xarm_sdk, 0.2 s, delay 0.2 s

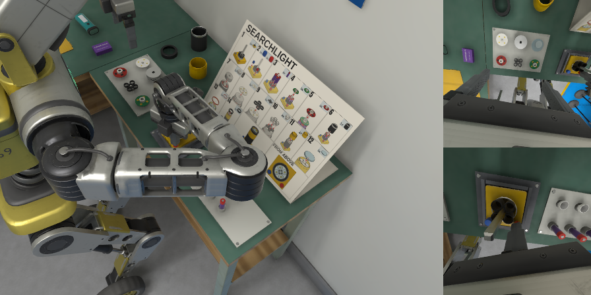R 300 -78 53, 1 1 -100, 48 -88 0, 0. L 294 216 216, 0 0 -100, 0 -100 0, 110. Base. Camera 89 -610 860, 32 46 -83, 87 -49 6
right.set_servo_cartesian([299.7, -77.5, 52.6, -180.0, -0.7, 28.4])
right.set_gripper_position(0)
left.set_servo_cartesian([293.8, 215.6, 216.0, 180.0, -0.2, 0.1])
left.set_gripper_position(850)
base.move(0.0, 0.0, 0.0)

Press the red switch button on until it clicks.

right.set_servo_cartesian([299.2, -81.2, 60.5, -180.0, -0.1, 28.6])
right.set_gripper_position(3)
left.set_servo_cartesian([295.2, 215.3, 216.2, 180.0, -0.1, 0.1])
